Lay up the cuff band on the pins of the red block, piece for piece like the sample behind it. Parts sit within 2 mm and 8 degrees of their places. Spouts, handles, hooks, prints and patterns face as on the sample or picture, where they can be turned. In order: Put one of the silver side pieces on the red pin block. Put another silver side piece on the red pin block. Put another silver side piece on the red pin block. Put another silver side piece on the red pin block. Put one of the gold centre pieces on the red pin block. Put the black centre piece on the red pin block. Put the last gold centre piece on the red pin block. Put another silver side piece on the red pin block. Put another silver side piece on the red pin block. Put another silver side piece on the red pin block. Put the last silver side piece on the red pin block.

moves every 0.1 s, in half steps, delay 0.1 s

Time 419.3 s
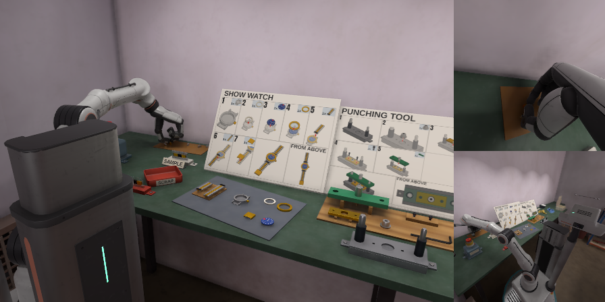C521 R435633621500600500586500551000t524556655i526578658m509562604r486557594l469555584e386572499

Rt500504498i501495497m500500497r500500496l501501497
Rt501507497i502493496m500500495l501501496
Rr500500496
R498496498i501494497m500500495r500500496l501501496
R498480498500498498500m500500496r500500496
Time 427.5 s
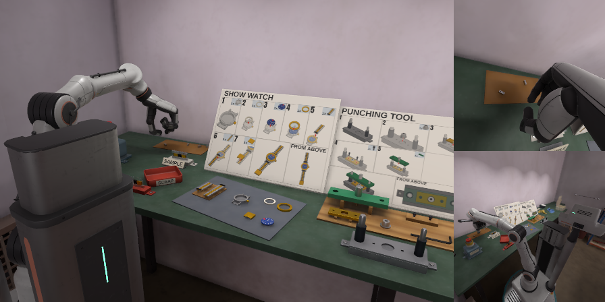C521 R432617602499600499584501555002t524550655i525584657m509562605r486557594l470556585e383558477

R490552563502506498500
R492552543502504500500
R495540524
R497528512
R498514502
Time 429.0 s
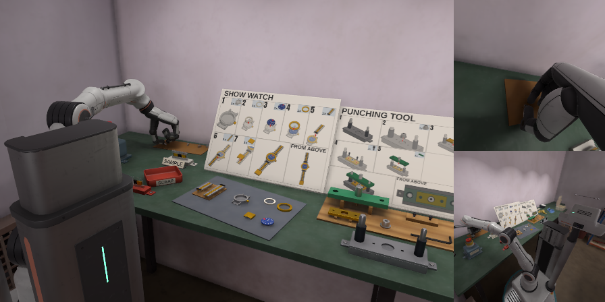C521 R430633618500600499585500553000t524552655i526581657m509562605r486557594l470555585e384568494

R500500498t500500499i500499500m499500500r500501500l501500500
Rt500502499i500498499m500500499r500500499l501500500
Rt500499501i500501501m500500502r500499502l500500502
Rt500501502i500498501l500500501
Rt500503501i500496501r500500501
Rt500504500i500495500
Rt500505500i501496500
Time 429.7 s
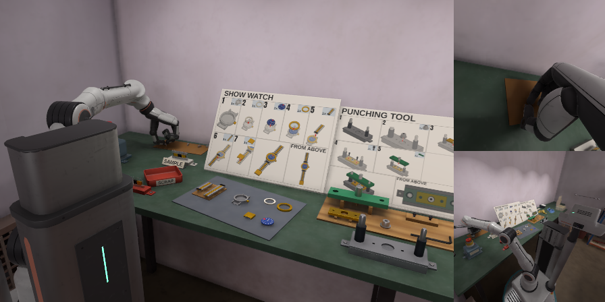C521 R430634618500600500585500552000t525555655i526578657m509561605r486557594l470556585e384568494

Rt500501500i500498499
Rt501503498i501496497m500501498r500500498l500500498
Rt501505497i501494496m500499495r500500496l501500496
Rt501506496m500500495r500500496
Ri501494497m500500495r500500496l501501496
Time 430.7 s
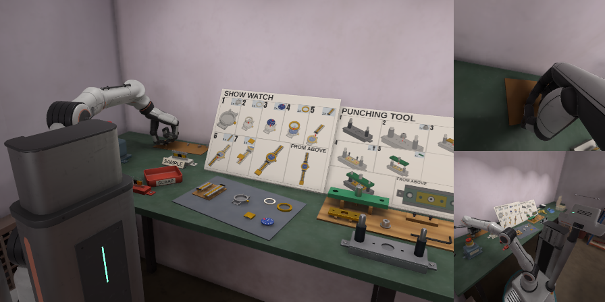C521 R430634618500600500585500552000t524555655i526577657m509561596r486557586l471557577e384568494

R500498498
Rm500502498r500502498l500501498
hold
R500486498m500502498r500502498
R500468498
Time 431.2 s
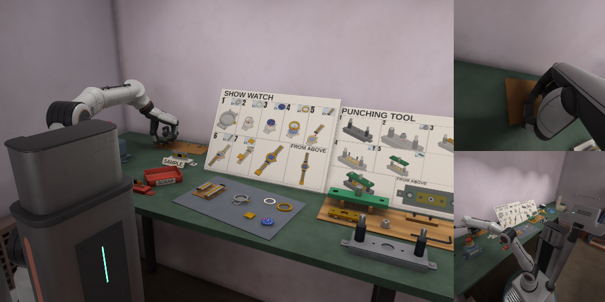C521 R430633617500600500585500552000t524555655i526577657m509563590r486559581l469559573e384568494

R499444486r499502499l500501499
R498424470500496500500
R499420444500494500500
R499440416500492500500
R498464398500490500500
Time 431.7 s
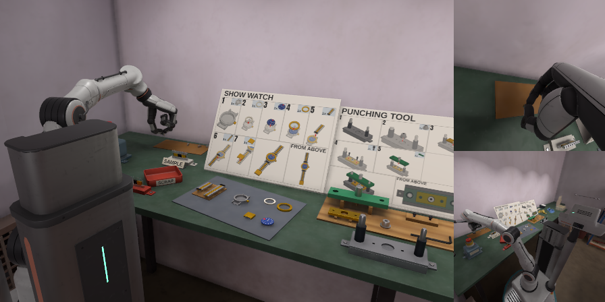C521 R430617609500600500584500555000t524555655i526577657m509564589r485561579l469560572e384564488

R498482388500488500500
R499494386498488500500
R500498388498486500500
R500498388498484500500
R497498384498484500500
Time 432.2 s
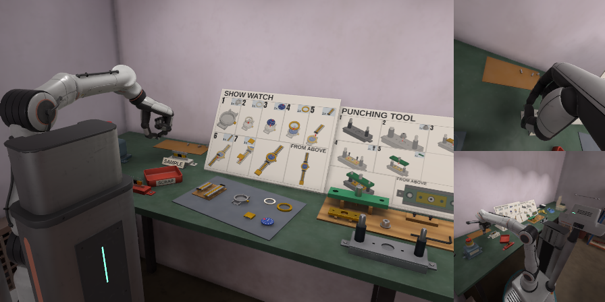C521 R430614579500600501576499565000t524555655i526577657m509564589r485561579l469560572e378552457

R497498386498484500500
R500498388496484500500
R499498386496484500500
R497498386498484500500
R500500388498486500500
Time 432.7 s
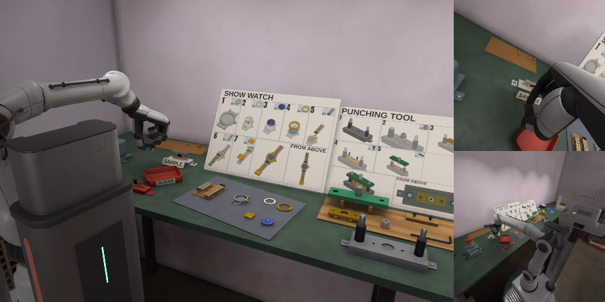C521 R429614548500600501565499576000t524555655i526577657m509564589r485561579l469560572e367553429

R500500390496488500500
R500504388496488500500
R500508392496490500500
R498514404496492500500
R499520420
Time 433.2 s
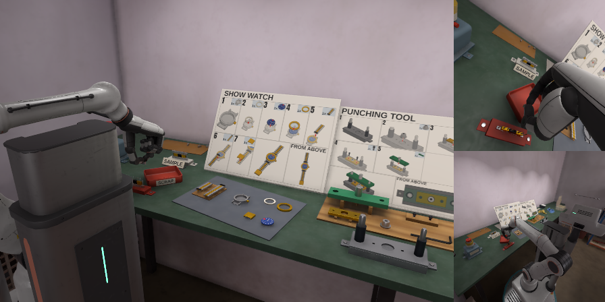C521 R429616519501600502556498583000t524555655i526577657m509564589r485561579l469560572e347561412

R501524446496498502500
R502524468
R501516484
R500506494496500500500
hold
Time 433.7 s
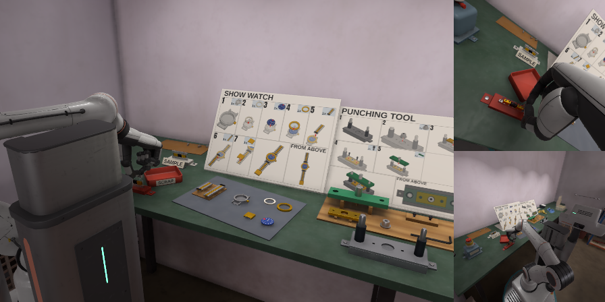C521 R428621508500600501555499584000t524555655i526577657m509564589r485561579l469560572e335567411

hold
hold
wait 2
R500502502
hold
hold
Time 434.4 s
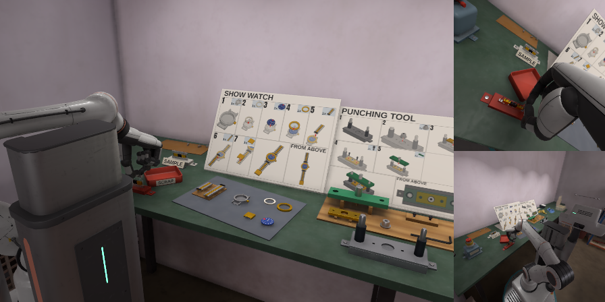C521 R428621508500600500555500584000t524555655i526577657m509564589r485561579l469560572e336567411

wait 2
R502500502500498500500
R502502504
R504506504500498500500
R504508502
R502510502
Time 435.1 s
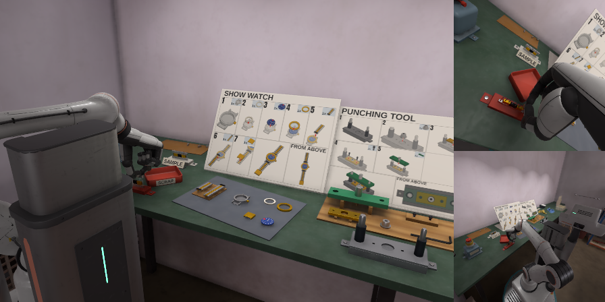C521 R429622508500600500554500584000t524555655i526577657m509564589r485561579l469560572e336566412

R498510502
R498512500
R500512500
R500510500t502504498i501496498
Rt500501500i500499500
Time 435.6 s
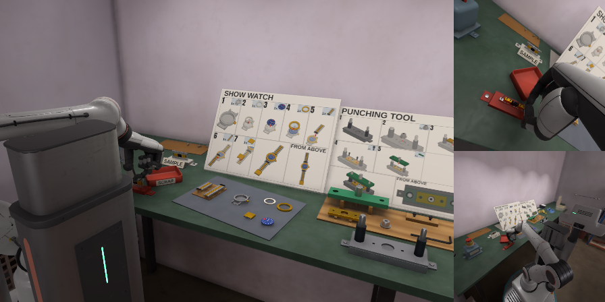C521 R429625508500600500554500584000t524555655i526577657m509564589r485561579l469560572e336566412

Rt500499500i500501500
Rt500498500i500502500
Rt500497500i500503500
Rt500495500i499506500m500498507r500500504l500499502
Ri499505499m500499508r500499506l501497507
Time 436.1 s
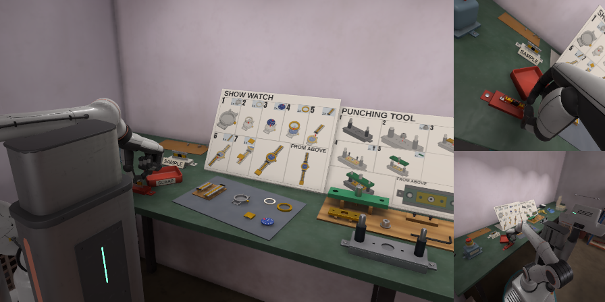C521 R429626508500600500554500584000t524554655i526579657m509564589r485561579l469560572e336566412

Rm499500508r500497510l502495507
R500494500m499499509l501499505
R500480500m500499507r500500503l500500504
R500464508500504500500i500499500m500499505r500500503l500501504
R506454534504512502500m500501503r500500503l501499504
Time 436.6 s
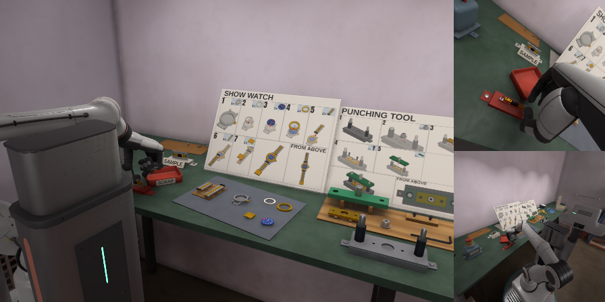C521 R429624508500600500554500584002t524550655i525584657m509561602r486558590l469556580e336566412

R511454559506520502500l501500502
R519468583506526502500r500499502l501499501
R522482597508530504500
R522494603510532503500
R520498601510532501500
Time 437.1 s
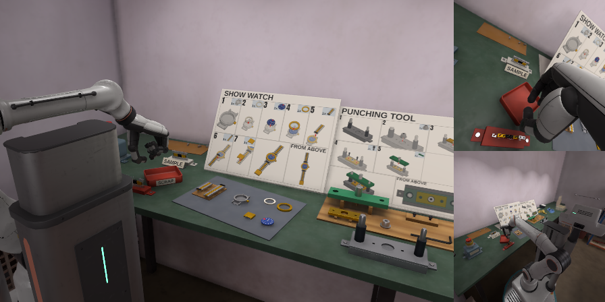C521 R433614525498600505569498572002t524549655i526584657m509562605r486557594l470555584e351559414

R520500603512532501500
R520500605512536501500
R522502603512536501500
R522502603512536501500
R520502599512536503500
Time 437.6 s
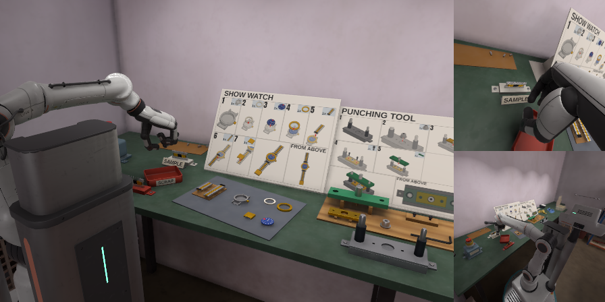C521 R439614553499599513589495546002t524550655i526584657m509562605r486557594l470555585e368552432

R520500601512538503500
R520502601512538501500
R520502601512536501500
R520502603512536501500
R522502599510534503500
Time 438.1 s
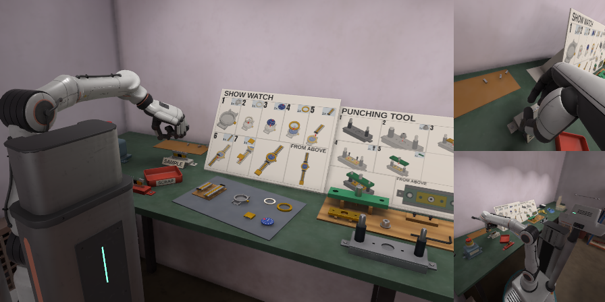C521 R445614581502597523599495512002t524550655i526584657m509562605r486557594l470555585e379553459

R520510597510532503500
R520520595510532501500
R517536587510530501500
R514546575510528501500
R511550551510526501500
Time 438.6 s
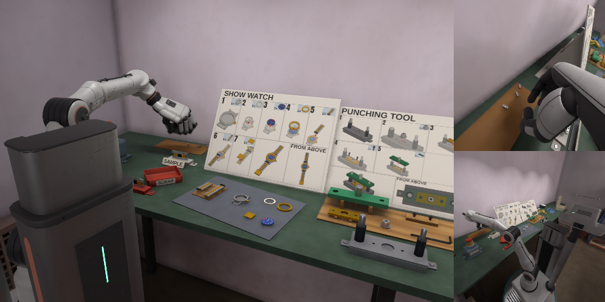C521 R451619608508595529598498480002t524550655i526584657m509562605r486557594l470555585e386566491

R506548534508522502500
R503538518504512500500
R501526510
R500510502
hold
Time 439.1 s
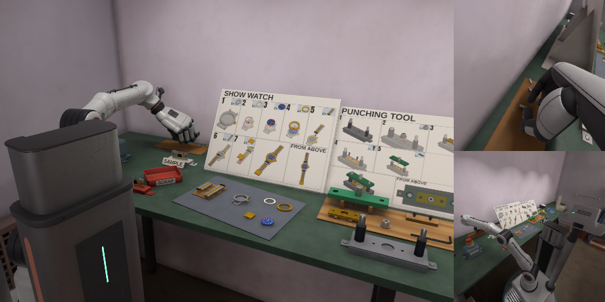C521 R453630617513594532594499465002t524550655i526584657m509562605r486557594l470555585e388576503

R500496498
hold
R502500500
R506504504500498500500
R510508507t500503500i500497500
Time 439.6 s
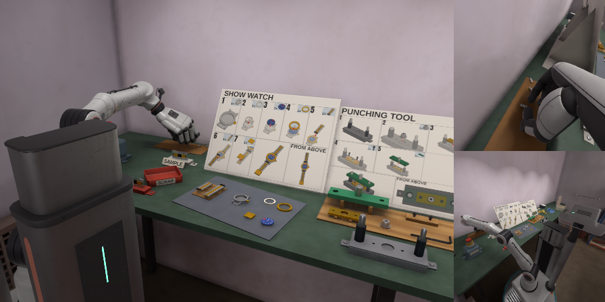C521 R454631617512594532594499465002t524550655i526584657m509562605r486557594l470555585e388576503

R508512506t500503499i500498499m500500499r500500499
R504512502502498500500t500501500i500499500m500500501r500499500
R500508500t500500499i500499499m500500501r500499500
Rt500502499i500497499m500500499r500500498l500501499
Rt500499500i500499500m499500500r500501500l500501500
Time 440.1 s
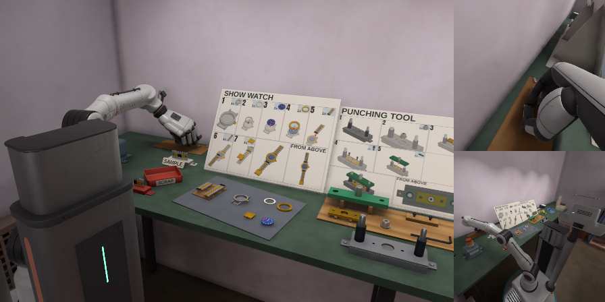C521 R455634619512594532594500467000t524552655i526582657m509562605r486556594l470555584e389577504

Rt500501500i500498500m500500499r500501500l500500499
Rt500502501i500498501m500500501r500500501l501500501
Rt500504500i500495500
Rt500504500i501495500
Rt500504500i501495500
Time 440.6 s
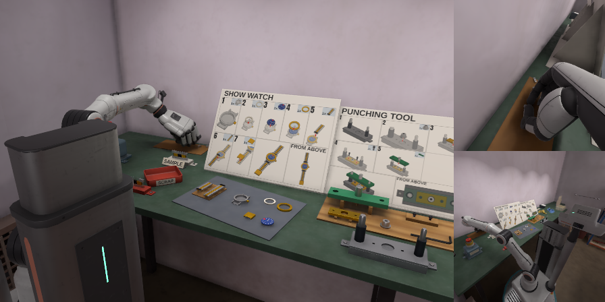C521 R455634619512594532594500467000t524554655i526579657m509561605r486557594l470556584e389577504

Rt500499500i500499500
Rt500501499i500497498m500500499r500500499l500500499
Rt501504497i501495496m500500496r500500496l500500496
Rt501506497m500500495l501500496
Ri501495497m500500495r500500496l501501496
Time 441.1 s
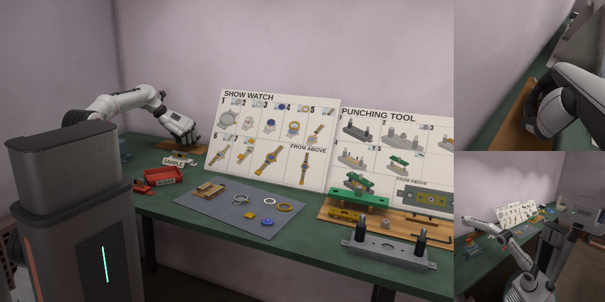C521 R455634619512594532594500467000t524555655i527576657m509562602r486557591l470556582e389577504

Rt501507497m500500495r500500496l501501496
Ri501494497m500500496r500500496
Rm500500496r500501496l500501497
Rm500500496r500501496l500501497
Rm500500496r500501496l500501497
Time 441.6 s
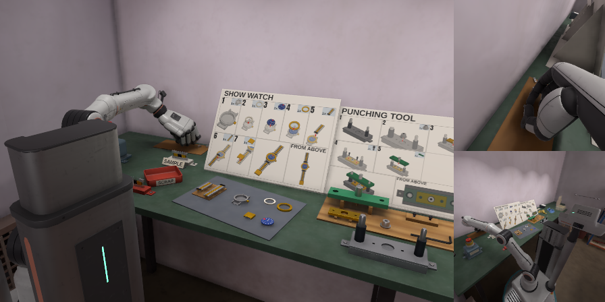C521 R455634619512594532594500467000t524555655i527577657m509562595r486557585l470557576e389577504

Rm500500496r499501497l500501497
R498498496
Rm500502498r499502498l500501498
hold
hold
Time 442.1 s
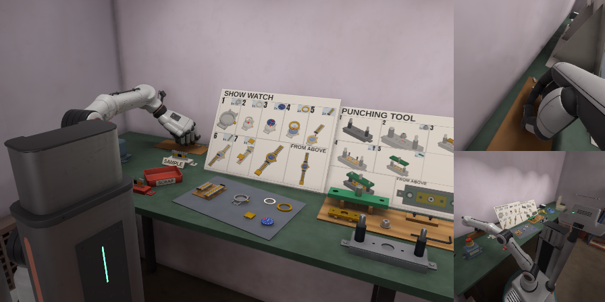C521 R455634618512594532594500467000t524555655i527577657m509563590r486559580l469559573e389576504

R500480498m500501499r500502499
R500460496500498500500
R497436484500490500500
R494424470500482500500
R487432447500478500500
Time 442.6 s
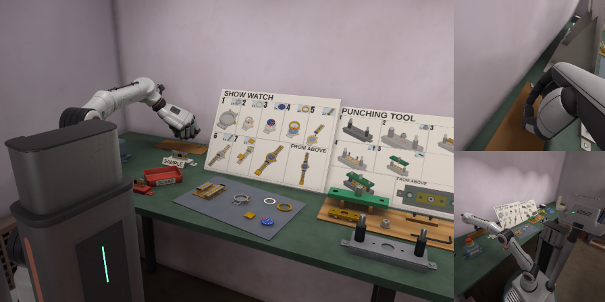C521 R455624616510594533596500471000t524555655i527577657m509564589r486561579l469559572e389574501

R482448425500474500500
R477466413500472500500
R474480403500470500500
R474492399500468500500
R474498395498466500500
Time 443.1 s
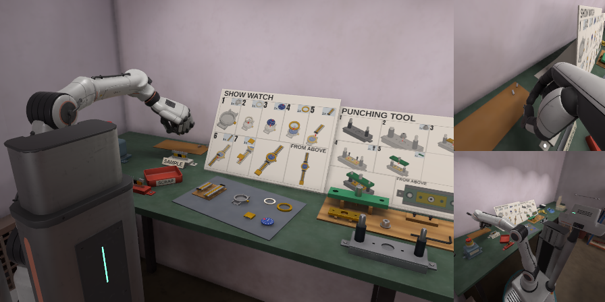C521 R449614595502594535600499497000t524555655i527577657m509564589r486561579l469559572e384557474

R472498395498464500500
R472500395498464502500
R474498397498464502500
R474500399498462500500
R474498399498462500500
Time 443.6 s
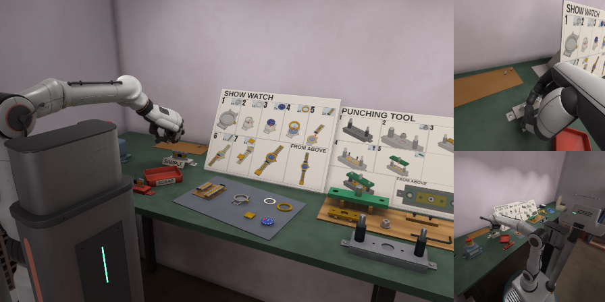C521 R441614568489594533595500531000t524555655i527577657m509564589r486561579l469559572e373551441

R474498401498464500500
R474500403496464500500
R474500403496466500500
R474500403496466502500
R474502401496466502500
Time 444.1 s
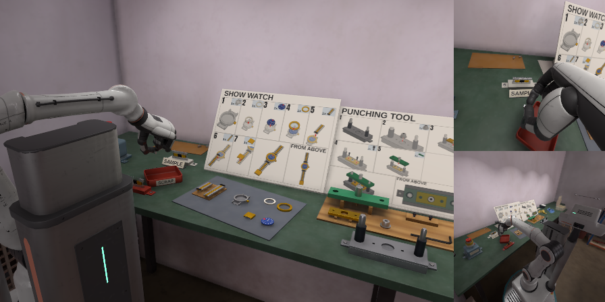C521 R433614541480594528579499561000t524555655i527577657m509564589r486561579l469559572e356556422

R472506403496468502500
R473510407496470502500
R475516417496472502500
R482522435496474502500t502507496i501495497
R487524453496480504500
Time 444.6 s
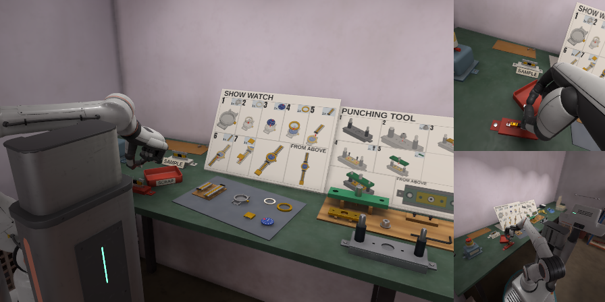C521 R426617516474594522560498580000t524555655i527577657m509564589r486561579l469559572e337562421

R492524468496490504500
R495516482
hold
hold
R500500502
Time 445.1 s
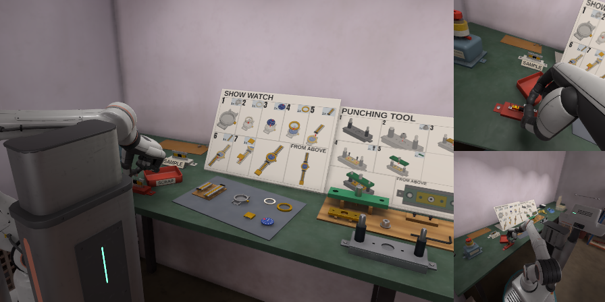C521 R424621510472594520555499584000t525555654i527577657m509564589r486561579l469559572e333563426

hold
R500502502
R502504502500498500500
R504506502500496500500
R504508504
